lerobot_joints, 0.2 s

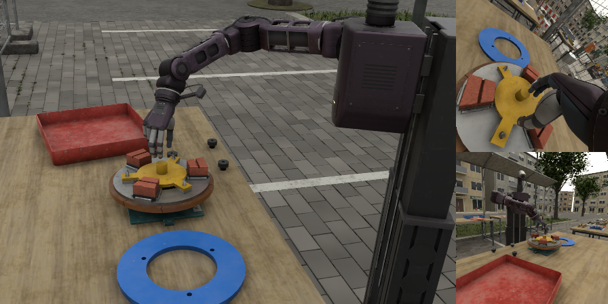R joints 87 24 -104 81 111 -42 -35, 528 33 137, 0 0 -100, 16 99 0, 50, tips 13 8 105, 20 71 105, 5 71 105, -9 34 56, -18 33 50. Torso joints 741. Base. Camera 200 1103 651, 14 -90 -42, -98 -17 4
{"j1.pos": 87.5, "j2.pos": 23.6, "j3.pos": -103.7, "j4.pos": 80.6, "j5.pos": 110.9, "j6.pos": -42.5, "j7.pos": -34.6, "grip.pos": 63, "thumb_x.pos": 12.6, "thumb_y.pos": 7.8, "thumb_z.pos": 104.5, "index_x.pos": 20.1, "index_y.pos": 70.6, "index_z.pos": 105.4, "middle_x.pos": 5.0, "middle_y.pos": 71.1, "middle_z.pos": 105.2, "ring_x.pos": -8.7, "ring_y.pos": 33.6, "ring_z.pos": 55.6, "little_x.pos": -18.1, "little_y.pos": 32.7, "little_z.pos": 50.1, "t1.pos": 740.7, "forward.pos": 0.0, "left.pos": 0.0, "turn_left.pos": 0.0}

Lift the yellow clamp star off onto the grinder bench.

{"j1.pos": 86.1, "j2.pos": 19.2, "j3.pos": -105.2, "j4.pos": 78.7, "j5.pos": 109.1, "j6.pos": -39.5, "j7.pos": -31.8, "grip.pos": 63, "thumb_x.pos": 12.6, "thumb_y.pos": 8.0, "thumb_z.pos": 104.5, "index_x.pos": 19.7, "index_y.pos": 71.3, "index_z.pos": 105.6, "middle_x.pos": 4.9, "middle_y.pos": 71.4, "middle_z.pos": 105.3, "ring_x.pos": -8.8, "ring_y.pos": 33.5, "ring_z.pos": 55.6, "little_x.pos": -17.8, "little_y.pos": 32.7, "little_z.pos": 50.2, "t1.pos": 742.3, "forward.pos": -0.3, "left.pos": 0.1, "turn_left.pos": 0.0}
